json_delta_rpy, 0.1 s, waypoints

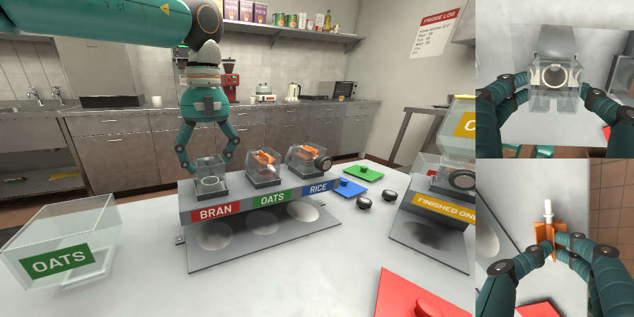R 361 -521 44, 25 7 -97, -93 -26 -26, 0, tips 0 -9 145, 12 7 146, -12 6 146. L 527 60 195, 1 1 -100, 33 -94 0, 53, tips 0 35 145, 12 -35 146, -12 -35 146. Base. Head 0 23. Camera 201 0 341, 92 0 -39, 0 -100 0

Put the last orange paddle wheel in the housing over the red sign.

{"right": {"position": {"x": 0.0, "y": 0.0, "z": 6.0}, "rotation": {"roll": 0.4, "pitch": -0.4, "yaw": 0.4}, "thumb": {"thumb_x": 0.0, "thumb_y": 16.0, "thumb_z": -8.0}, "index": {"index_x": 0.0, "index_y": -10.0, "index_z": -5.0}, "middle": {"middle_x": 0.0, "middle_y": -12.0, "middle_z": -6.0}}, "left": {"rotation": {"roll": -0.5, "pitch": 0.7, "yaw": 0.2}, "grip": 0.30, "thumb": {"thumb_x": 0.0, "thumb_y": -4.0, "thumb_z": 0.0}, "index": {"index_x": 0.0, "index_y": 4.0, "index_z": 0.0}, "middle": {"middle_x": 0.0, "middle_y": 3.0, "middle_z": 0.0}}, "base": {"forward": 0.3, "left": 0.1, "turn_left": 0.0}, "head": {"pan": -0.2, "tilt": 0.3}}
